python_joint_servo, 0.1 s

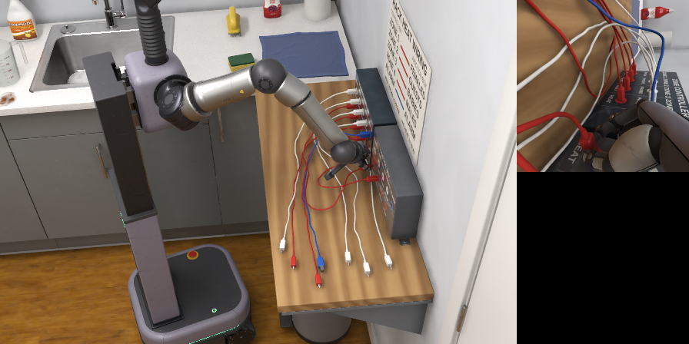R joints 127 26 -22 86 -101 50 -1, 560 -347 51, 57 -17 -81, 28 96 0, 3, tips 14 27 104, 18 47 105, 6 38 53, -9 36 47. Torso joints 845. Base. Camera -174 -1566 1328, 23 70 -68, 93 -35 -5
arm.servo_j([2.220, 0.455, -0.386, 1.495, -1.767, 0.867, -0.016])
arm.gripper.move(0.003)
arm.move_thumb(0.014, 0.027, 0.104)
arm.move_index(0.018, 0.047, 0.105)
arm.move_middle(0.006, 0.038, 0.053)
arm.move_ring(-0.009, 0.036, 0.047)
torso.move(0.845)
base.move(0.000, 0.000, 0.000)

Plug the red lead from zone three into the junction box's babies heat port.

arm.servo_j([2.200, 0.442, -0.387, 1.461, -1.785, 0.876, 0.000])
arm.gripper.move(0.000)
arm.move_thumb(0.016, 0.059, 0.088)
arm.move_index(0.020, 0.018, 0.087)
